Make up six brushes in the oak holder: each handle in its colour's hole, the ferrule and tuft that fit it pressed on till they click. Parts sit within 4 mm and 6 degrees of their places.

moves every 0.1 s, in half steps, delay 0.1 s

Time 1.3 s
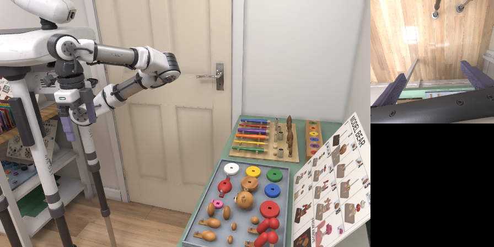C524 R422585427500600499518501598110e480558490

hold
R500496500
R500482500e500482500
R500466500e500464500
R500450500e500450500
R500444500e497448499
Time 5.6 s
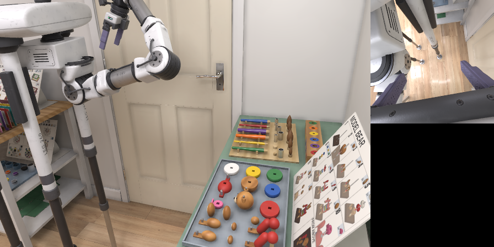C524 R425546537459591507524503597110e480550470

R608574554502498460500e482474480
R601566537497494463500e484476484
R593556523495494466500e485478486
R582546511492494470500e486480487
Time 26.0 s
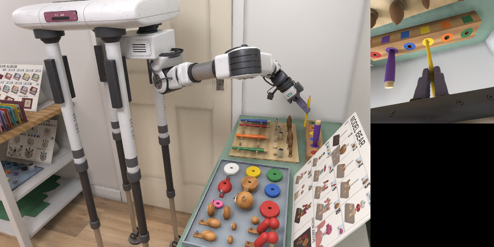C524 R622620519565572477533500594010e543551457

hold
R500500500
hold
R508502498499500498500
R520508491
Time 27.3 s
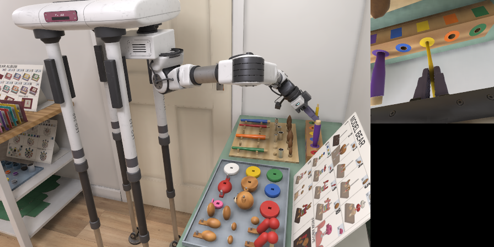C524 R630630516567570476533500594010e546557458

R500534500
R500524500
R500514500
R500506500
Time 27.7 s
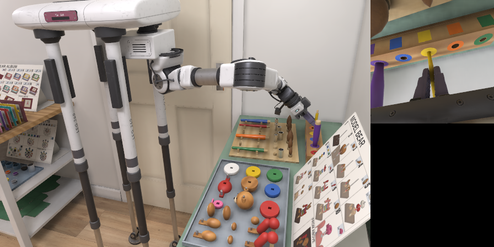C524 R630636516567570477533500594010e547561458

hold
hold
R500502500501500502509
R500500500
hold
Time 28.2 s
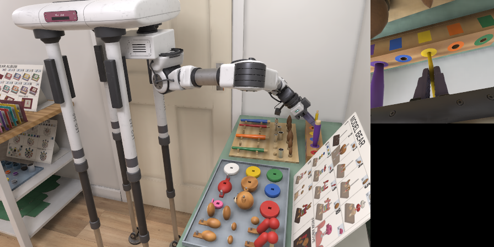C524 R630636516567570477533500594010e547561458

hold
R500500500500500500509
R500500500500500500514
R500500500500500500513
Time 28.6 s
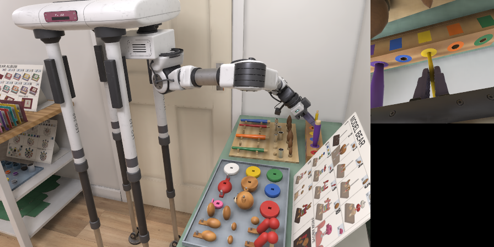C524 R630636516567571477533500594018e547561458

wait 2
R497498499
R488488502
R474478508499500503500
R461474513502500508500
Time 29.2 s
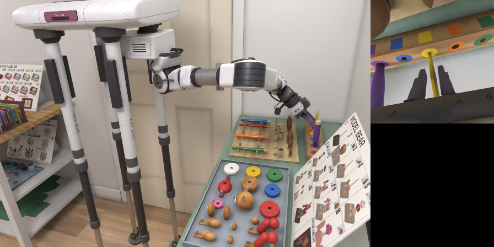C524 R629635516567571477533500594024e546560458

R454480512504500516512
R449494511509500527500
R446506510511498535500
R446512510513498539500
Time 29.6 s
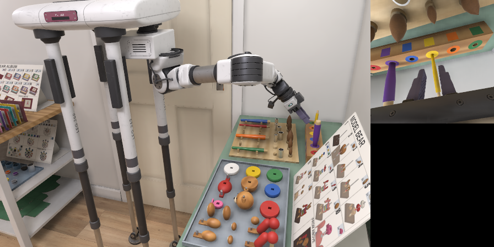C524 R621631518559578479533500594033e544556456

R445514508514498540500
R445516508514500540500
R443514509514500540500
R443514509514500540500
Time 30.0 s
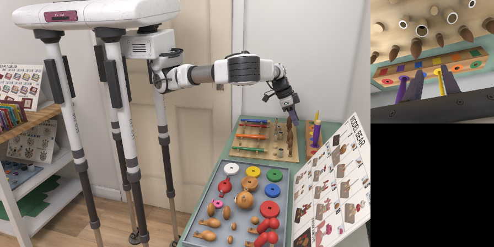C524 R609634520536592487532501595036e542555454

R445512508514498540500
R443512509514498540500
R443512509514498540500
R443510509514498540500
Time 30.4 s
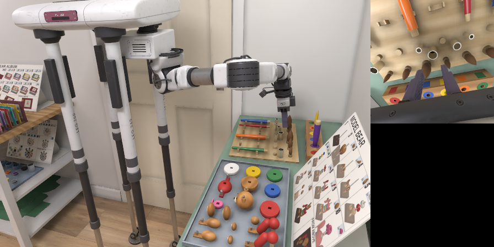C524 R598636522509600496532501595036e541559453

R445510508512500541500
R445508508511500540500
R443508509513498539500
R443506509514498540500
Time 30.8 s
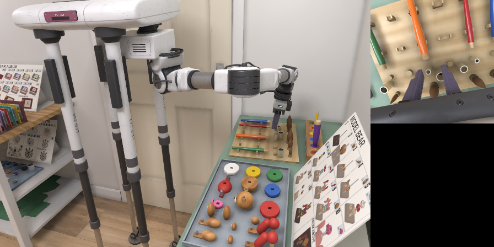C524 R587638524481598505531501595036e542564452

R445506508514498540500
R447506507514498540500
R448506506514500540500
R453506506513500539500
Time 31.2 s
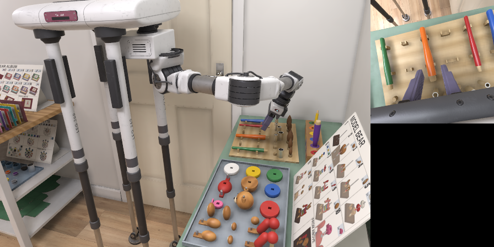C524 R575639525455588514530500595036e542571452

R458506508511498535500
R469508506509498527500
R479510503506500519500
hold
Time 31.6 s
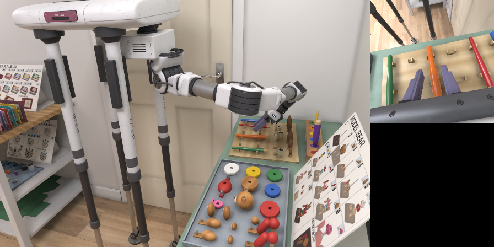C524 R567640527435574520529500596036e543579452

R496504500
R500500500
hold
hold
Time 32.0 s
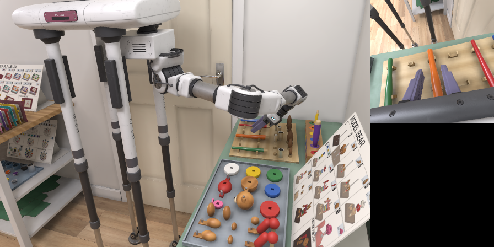C524 R566641527433571521530500595036e543581452

R500512500
R502526499
R503538501500498500500
R503542501
R500538500
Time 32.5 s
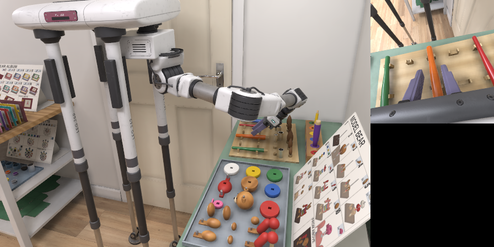C524 R566646527433571521529500596036e543583453

R500528500
R500516500
hold
R500500500
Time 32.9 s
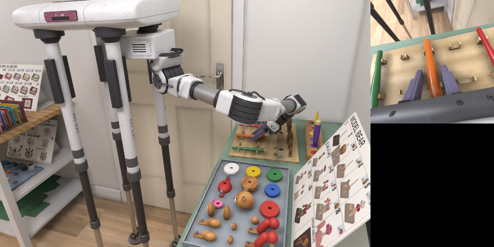C524 R566652527432571521529500596036e543587454

R500498500500500500465
hold
hold
hold
hold
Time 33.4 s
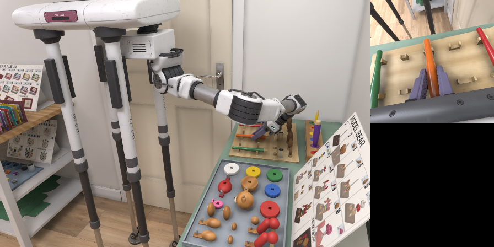C524 R566652527432571521529500596020e543586454

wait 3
R503486501
R505472502498500497500
R515458503495500487500
R525454504493502479500
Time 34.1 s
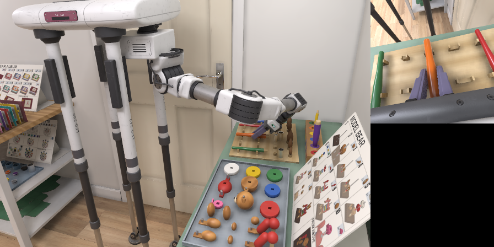C524 R567649527433571520529500596020e543585454

R535454505490502471500
R542458506490502466500
R545460507488500463500
R548460507487500461500
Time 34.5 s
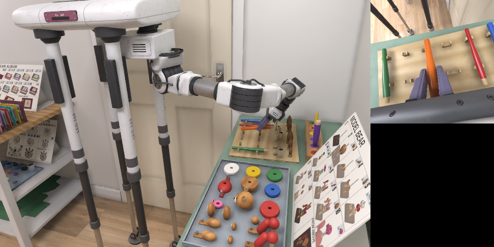C524 R573640528448584516530500595020e544576453

R550462506487502461500
R552466507488502463500
R558472509488502463500
R560476509487500461500
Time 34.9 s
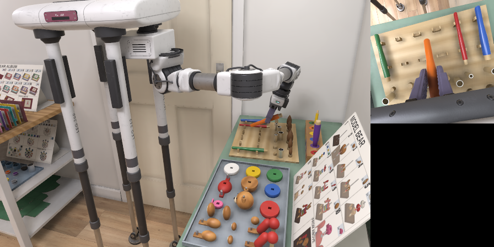C524 R583633529471595509531501595020e544565454

R562478508487500461500
R563478510487502461500
R563478510488502463500
R563478510488502463500
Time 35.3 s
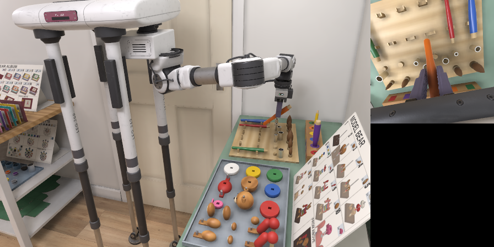C524 R596628531497600500531501595020e546557458

R563476510487500461500
R563474510487500461500
R562474508487502461500
R562476508487502461500
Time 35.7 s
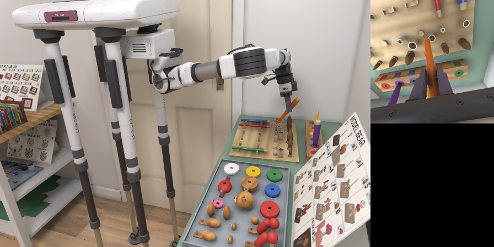C524 R608623533523597491532501595020e548551463

R558482504487502461500
R553488500488500463500
R546498492488500463500
R541502488488500463500
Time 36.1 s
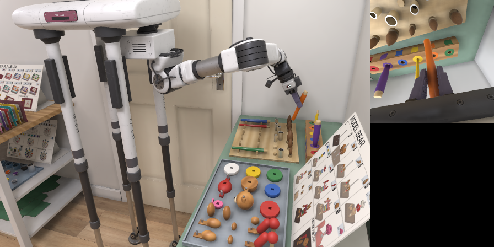C524 R620620534547586483533501594020e550547468

R533504488491500468500
R525502491492502474500
R513502495
hold
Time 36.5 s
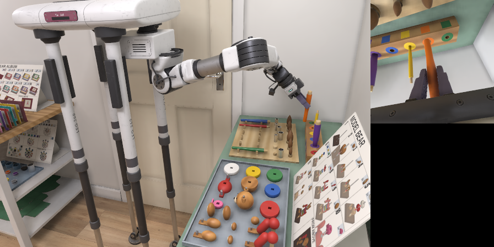C524 R627620532565573477533500594020e551547469

hold
R500500500
hold
R508502498
R521508493
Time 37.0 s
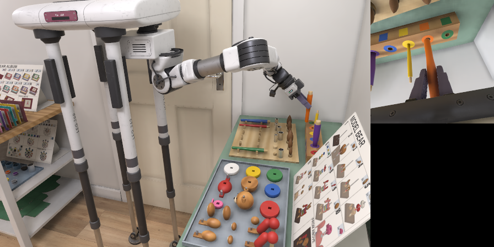C524 R628620531566571476534500594020e551547470

R532516487
R535520485499500498500
R528522489
R515524494
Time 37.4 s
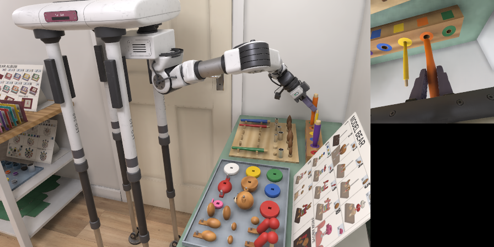C524 R634623529567571476534500594020e552550470

R504528500
R501534502
R500540500
R500540500
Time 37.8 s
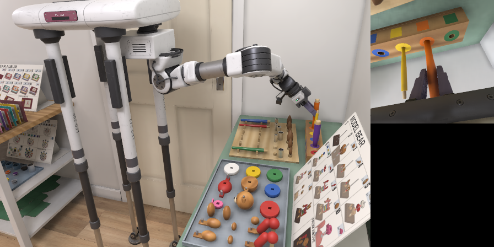C524 R635630529567571476534500594020e554553471

R500532500
R500522500
R500512500
hold
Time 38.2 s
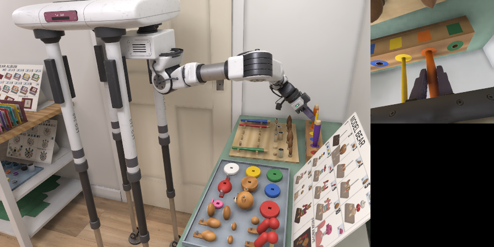C524 R635635529567571476533500594020e555557471

hold
hold
R500500500501500502514
hold
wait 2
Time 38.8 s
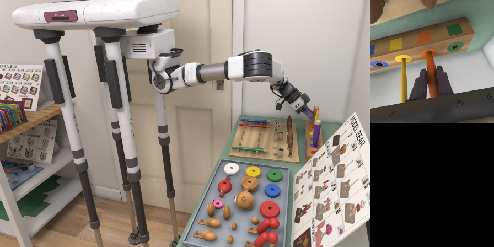C524 R635636529566571476533500594020e555557471

hold
hold
R497498499
R488488502
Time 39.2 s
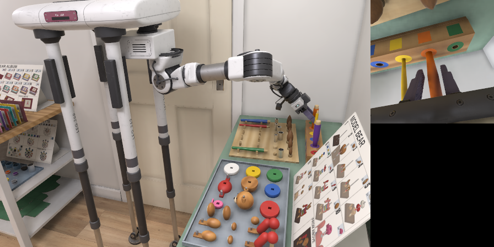C524 R635636529566571476534500594034e555557471

R477478508
R462474514502500508500
R454478519504498516494
R448492522509498527500
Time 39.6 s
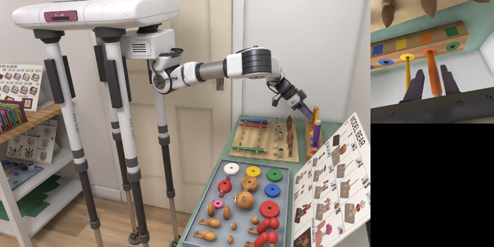C524 R630632531564573477534500594034e554555470

R448504522511498535500
R447512523513500539504
R447512523514500540500
R447512523514500540500
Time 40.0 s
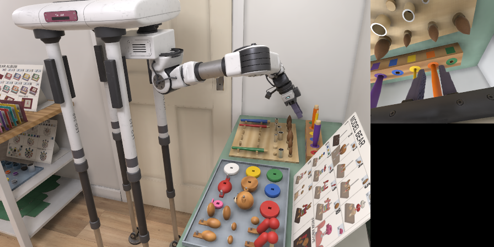C524 R619632535545588484533501594028e553552469

R448512522514498540500
R447512523514498540500
R447510523514498540500
R445508524514498540500
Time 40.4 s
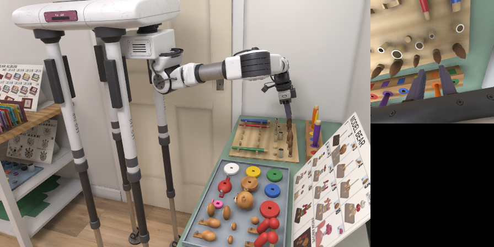C524 R608635540519598493532501595028e553555468

R445508524514498540500
R444508523514500540500
R446506522512500541500
R447504523511498540500
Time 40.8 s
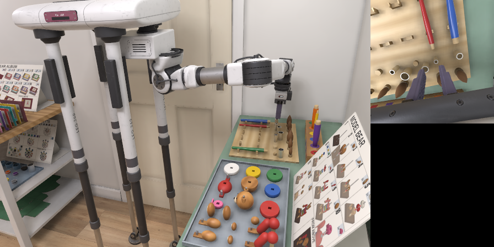C524 R597636545491600502531500595028e554561468

R447506523513498539500
R448508522514498540500
R451508519514500540500
R454510519514500540500
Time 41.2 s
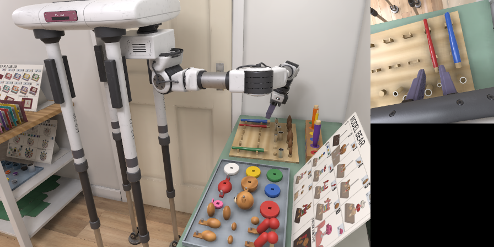C524 R586637549464593511530500595028e556569469

R455512518514498540500
R460512518513498539500
R465514515511498535500
R472514511509500527500
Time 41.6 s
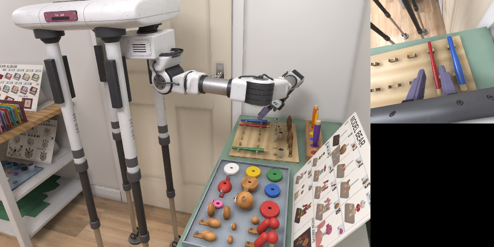C524 R578639553441579518529500596028e558579472

R481514506505500518500
R490508503503500510500
hold
hold
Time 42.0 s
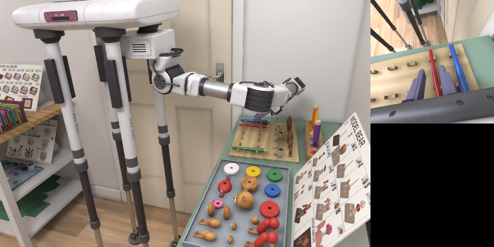C524 R574642554432570521529500596028e558585473

hold
R500512500
R501526502
R503540501
R503544501
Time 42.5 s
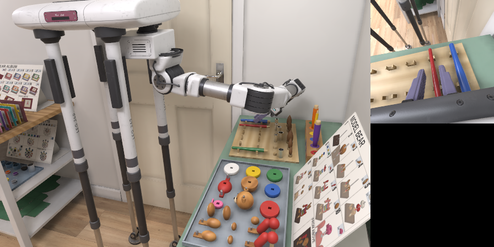C524 R574644554432570521529500596028e558587474

R500538500
R500528500
R500514500
hold
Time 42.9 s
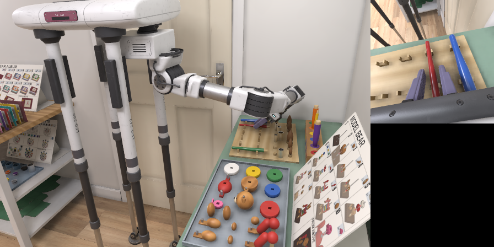C524 R575651554432570521529500596028e558590475

hold
R500500500500500500472
hold
hold
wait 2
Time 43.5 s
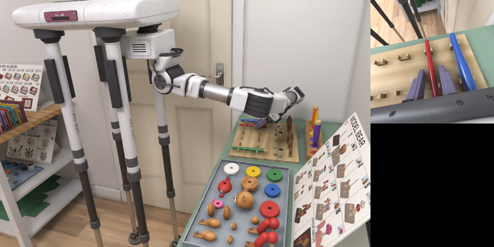C524 R575652554432570521529500596028e558591475

hold
hold
hold
R501486497499500498500
R502470492497500495500
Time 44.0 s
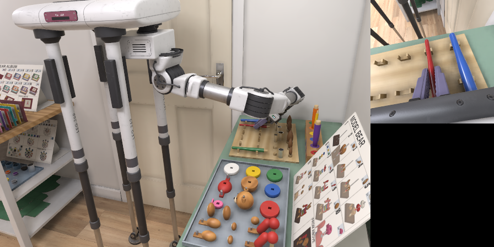C524 R575652554432571521529500596012e558591475

R509456479495500487500
R513452463493500479500
R519454448490500471500
R521458440490500466500
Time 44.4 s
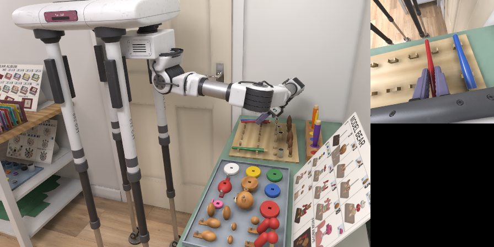C524 R576643549440578518529501596012e557584471

R524458436488500463500
R524458433488502463500e461426451
R525460431487502461500e457434453
R526466428486502462500e454444455
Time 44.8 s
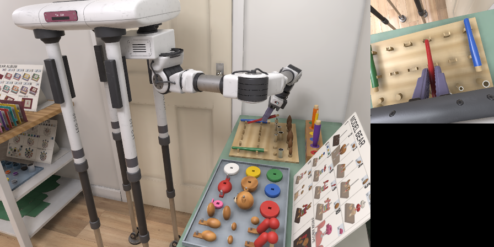C524 R581635536462592511530500595012e550571460

R527474425486500462500e449452455
R528480424488500463500e446456457
R529480421488500463500
R529480421488502463500
